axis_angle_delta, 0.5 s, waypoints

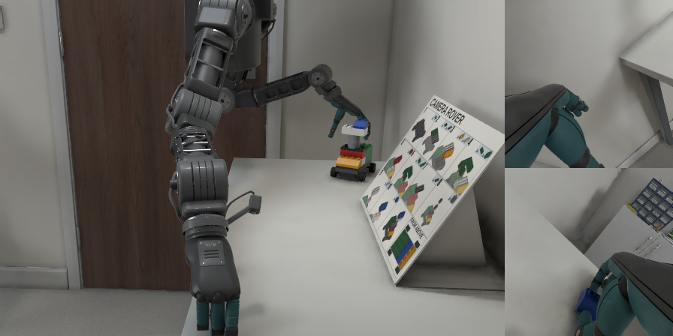R 206 -932 9, 2 -5 -100, 37 -93 6, 16, tips 17 23 108, 19 64 109, 6 43 67, -10 40 60. L 361 232 41, 1 0 -100, -100 0 -1, 96, tips 15 12 123, 21 -106 124, 4 -106 125, -13 -107 122. Base. Camera 359 -1556 449, -17 94 -29, 98 18 1

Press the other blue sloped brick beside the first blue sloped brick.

right position: 0.6 2.9 4.5; rotation: 0.00 0.10 0.99 4.8; gripper: 0.1; thumb: -0.1 0.4 -0.4; index: 0.0 -0.9 -0.4; middle: 0.0 0.1 -0.4; ring: 0.0 0.1 -0.3
left position: 0.0 0.0 0.0
base: 0.0 0.0 0.0
